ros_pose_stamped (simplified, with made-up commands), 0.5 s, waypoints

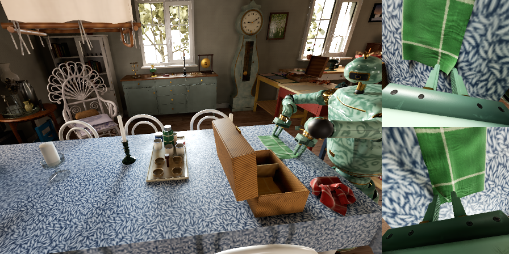R 454 -189 24, 31 9 -95, 91 25 32, 26. L 384 55 26, 31 8 -95, -91 -25 -32, 26. Base. Camera 857 1073 683, 16 -88 -44, -99 -17 -3
right_pose: {position: {x: 0.4537, y: -0.1891, z: 0.0242}, orientation: {x: 0.597, y: 0.785, z: 0.130, w: 0.099}}
right_gripper: {position: 0.0261}
left_pose: {position: {x: 0.3842, y: 0.0546, z: 0.0256}, orientation: {x: -0.784, y: 0.599, z: -0.100, w: 0.129}}
left_gripper: {position: 0.0258}
base: {forward: 0.0000, left: 0.0000, turn_left: 0.000}

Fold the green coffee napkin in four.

right_pose: {position: {x: 0.4359, y: -0.1939, z: 0.0351}, orientation: {x: 0.601, y: 0.789, z: 0.100, w: 0.075}}
left_pose: {position: {x: 0.3690, y: 0.0501, z: 0.0365}, orientation: {x: -0.788, y: 0.602, z: -0.080, w: 0.098}}
base: {forward: 0.0000, left: 0.0001, turn_left: 0.000}
